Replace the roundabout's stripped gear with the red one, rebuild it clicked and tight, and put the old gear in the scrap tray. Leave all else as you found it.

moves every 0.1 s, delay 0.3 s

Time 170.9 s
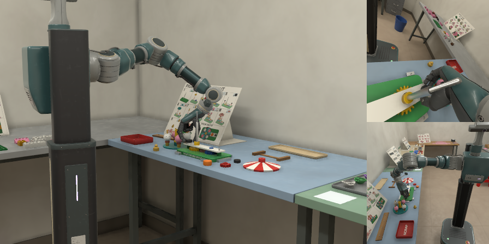C509 R510597729500600500403500524030t515524624i524570626m506569625r490541564l479539559e471500737

Rt500503500i500496500m500498500
Rt500505500i500493500m500495500
R500499499t500505500i500493500
Rt500505500i500498499m500495500
Rt500499500m500495500
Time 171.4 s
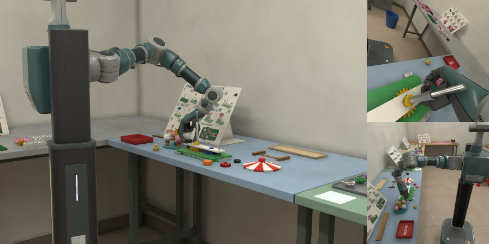C509 R510597729500600500404500527027t515526624i524567626m506568625r490540566l479539559e471500737

Rt500502499i499495499m500499499
Rt500508497i499491498m500497498r500501498l500500499
Rt501515496i498489498m500494497r500500497l501500497
R500499499500496500500t501517495i498488497m500492497r500500497
R499499499500478500500r500500497l501501497
R499499499500458499500r500500497
R499499499500447499500t501513497i498490497m500494498r500500497l500500498
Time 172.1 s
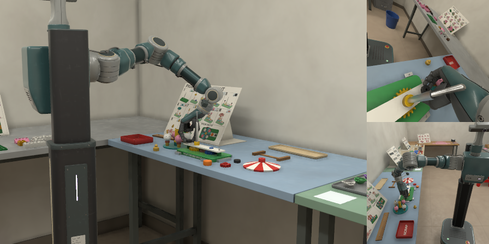C509 R510597729500600500404500526019t515530624i525564626m506564625r490540564l479539557e471500737

R499499499500444499500t501514496i498489497r500500497l500500498
R500499499500444500500t502516495i498489496m500493497l500500498
R500500499499444500500r500501497l500501498
R500500499499444499500l500501498e462500511
R500499499500444499500
